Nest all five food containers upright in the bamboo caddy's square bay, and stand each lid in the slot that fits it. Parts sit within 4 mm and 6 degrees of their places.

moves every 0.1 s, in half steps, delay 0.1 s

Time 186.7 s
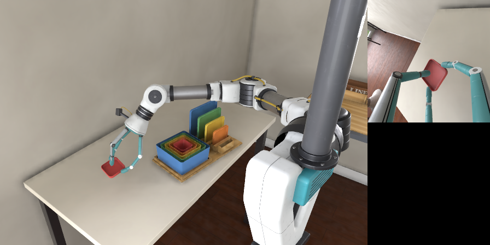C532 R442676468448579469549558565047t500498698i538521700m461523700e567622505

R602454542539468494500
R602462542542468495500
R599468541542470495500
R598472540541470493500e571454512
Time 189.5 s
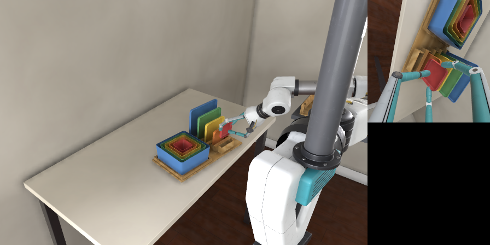C532 R552684527451572549453431555047t500498698i538521700m461523700e670607470

R507534500
R502518499
hold
hold
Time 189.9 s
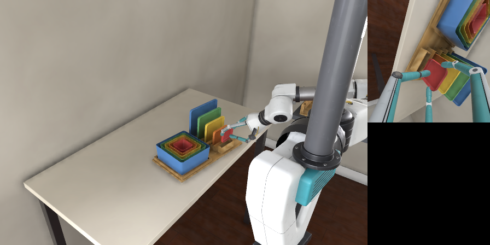C532 R553688527451571550452430553047t500498698i538521700m461523700e670607470

hold
R500498496
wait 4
R497498495
hold
hold
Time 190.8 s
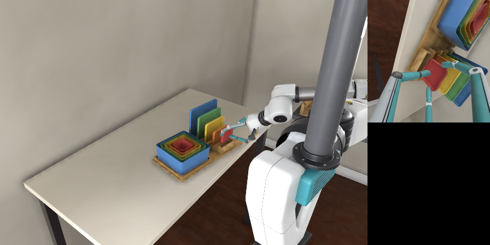C532 R553689527451571550452430553047t500498698i538521700m461523700e670607471

hold
hold
R498502497496498498500
R497506495495498496500
R495512496
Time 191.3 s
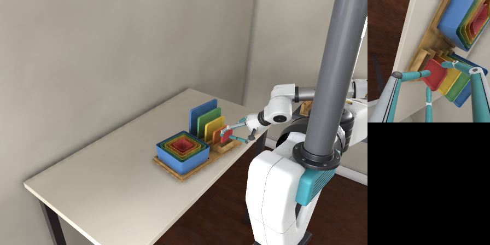C532 R552689527451572549452431554047t500498698i538521700m461523700e670607471

R498514497496500498500
R498522497
R501526497500500500500
R500532496
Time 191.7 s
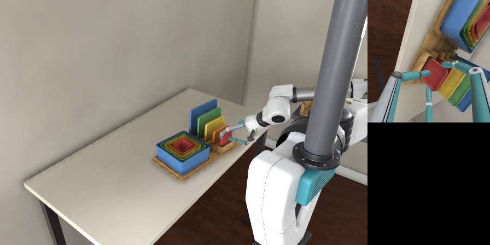C532 R552693527452574547451433555047t500498698i538521700m461523700e668607473

R500532496503500501500
R500530496
R501526497501500502500
R501520497501500502500
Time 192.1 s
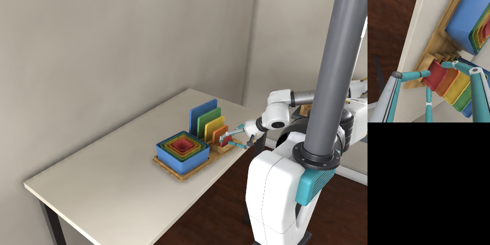C532 R552697527451573548451432554047t500498698i538521700m461523700e667607475

R501514497
hold
hold
hold
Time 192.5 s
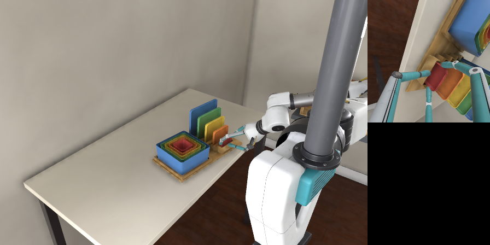C532 R552700527451573548451431554047t500498698i538521700m461523700e666608475

hold
Ri515509500m487507500
Ri519511500m481511499
Ri520510499m480511499
Ri506503499m494503499
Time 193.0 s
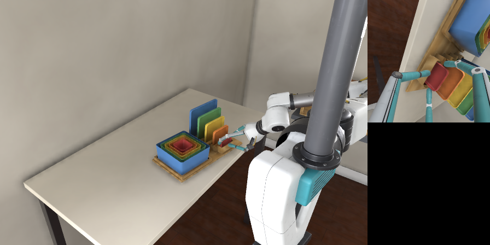C532 R552700527451573548451431554063t500498698i549528700m451529700e666608475

Ri495498500m506496500
Ri492496500m509494500
hold
hold
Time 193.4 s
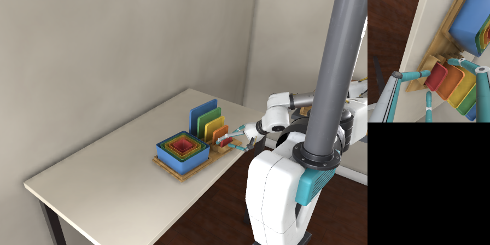C532 R552700527451573548451431554067t500498698i551529699m449530699e666608475

hold
R509490487t500477502i480489500m519489500
R517482478t500465502i485492500m514492500
R524462471t500463501i494497500m505497500
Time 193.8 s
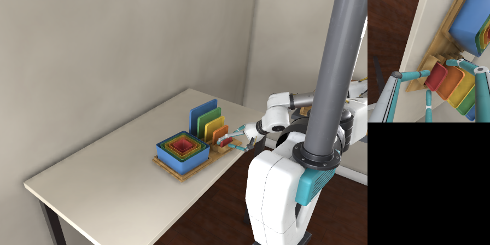C532 R553700526451573548451431554058t500484699i540522699m460523699e668607474

R527442469t500473500i505504500m495504500e542490443
R523416473t500479500i512508500m488508500e547486435
R517398478t500483500i514508500m486508500e540486439
R511394484m491505500e534488445
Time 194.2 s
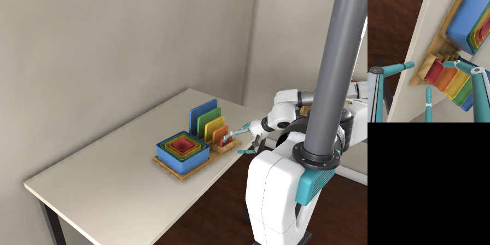C532 R556692522451573548451431554089t500449700i544525700m456525700e672606468

R509400487t500495500
R507418489
R505432490
R503452493
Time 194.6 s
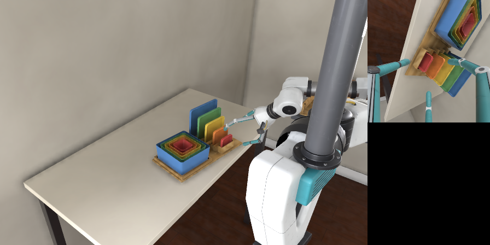C532 R558677521451573548451431554109t500439700i553531699m447530700e677604460

R501466494
hold
hold
hold
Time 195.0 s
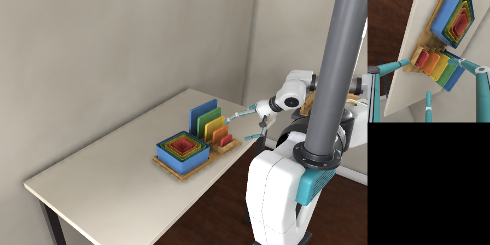C532 R559670520451573548451431554109t500439700i553531699m447530700e678604458

hold
hold
hold
hold
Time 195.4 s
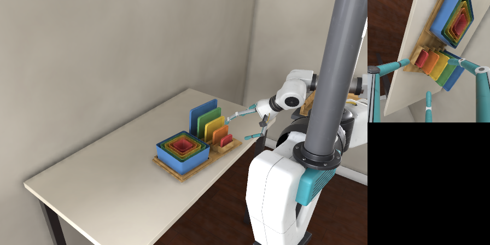C532 R559670520451573548451431554109t500439700i553531699m447530700e678604458

hold
hold
hold
hold
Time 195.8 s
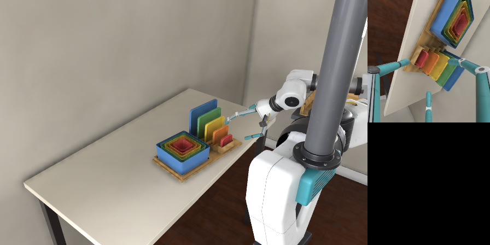C532 R559670520451573548451431554109t500439700i553531699m447530700e678604458

done
